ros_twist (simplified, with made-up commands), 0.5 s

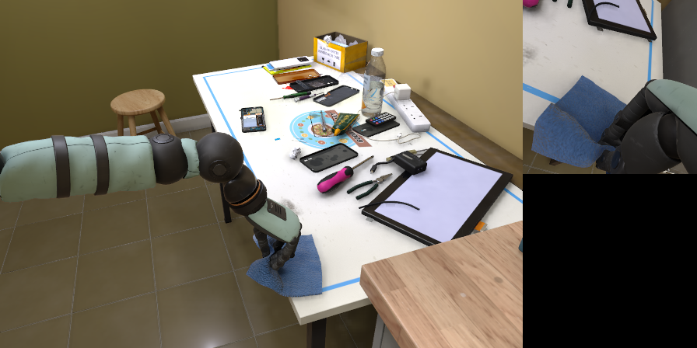R 371 32 38, -18 4 -98, 96 -23 -19, 0, tips 14 39 125, 21 50 125, 5 48 126, -11 47 122, -28 48 110. Camera 229 -483 586, 20 80 -57, 96 -29 -6

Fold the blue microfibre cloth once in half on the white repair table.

twist: {linear: {x: 0.075, y: -0.020, z: 0.011}, angular: {x: 0.10, y: 0.50, z: 0.05}}
gripper: {position: 0.000}
thumb: {thumb_x: 0.000, thumb_y: 0.000, thumb_z: 0.000}
index: {index_x: 0.000, index_y: 0.000, index_z: 0.000}
middle: {middle_x: 0.000, middle_y: 0.000, middle_z: 0.000}
ring: {ring_x: 0.000, ring_y: 0.000, ring_z: 0.000}
little: {little_x: 0.000, little_y: 0.000, little_z: 0.000}
